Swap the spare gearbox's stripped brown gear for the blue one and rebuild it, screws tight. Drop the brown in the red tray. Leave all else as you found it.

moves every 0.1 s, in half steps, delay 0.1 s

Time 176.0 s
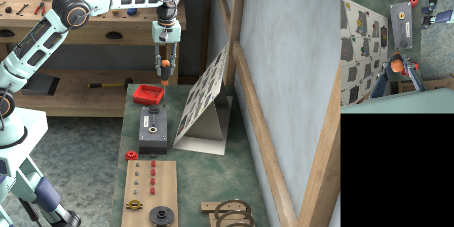C534 R497702626500600500404500474032e426628575

R498508494502380502500
R498508496500378502500
R500508496500380502500
R500508496500378502500
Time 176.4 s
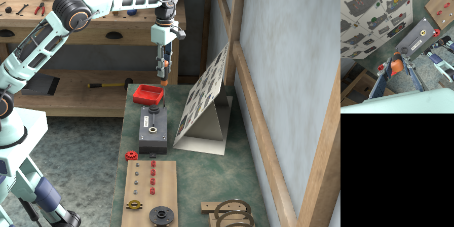C534 R496702625501600500460501408032e427628570

R502508496500380502500
R502508496500380502500
R504508496500380502500
R504508498500378502500e519516477
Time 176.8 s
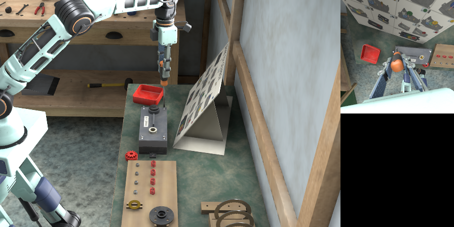C534 R496702624500600500547500412032e430629566

R504508498500380502500
R504508500500380502500
R506508498502378502500
R506508498502380502500
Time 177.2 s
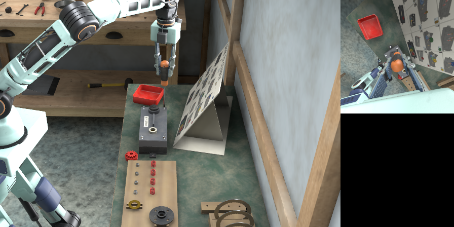C534 R497702624500600499598500482032e434632563

R506508500502380502500
R502508504500378500500
R502508504500380500500e517520485
R504508502502380502500
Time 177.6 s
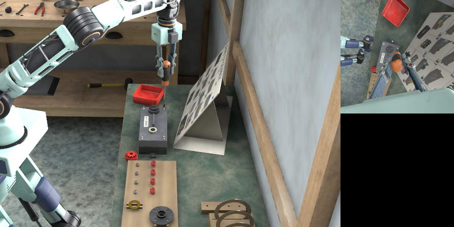C534 R498702624500600500575500566032e437635561

R504502502502408502500
R502494500502454502500
R500490502500512500500
R496492500500570498500
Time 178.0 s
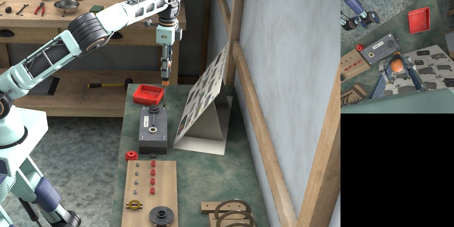C534 R498702624500600500521500598032e439638559

R496498496500604498500
R498500494500612500500
R500498496500614500500e490490508
R498500500498614500500
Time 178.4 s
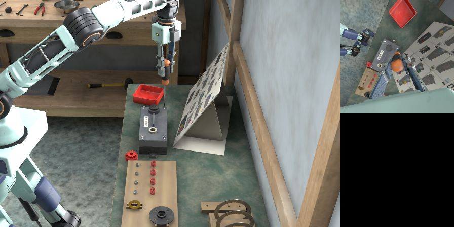C534 R498701624500600500576500565032e436635560

R496500500498614500500
R496498500500614500500
R494498500500614498500
R496500500500614500500
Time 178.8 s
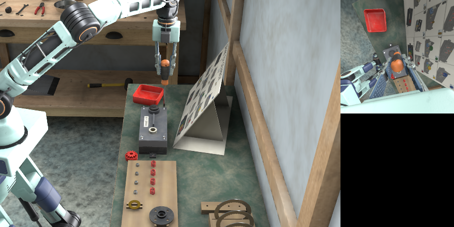C534 R497701624500600500599500485032e434632563

R498500502500612500500e491492510
R498500502500612500500
R498500504498614500500
R500500506498614500500
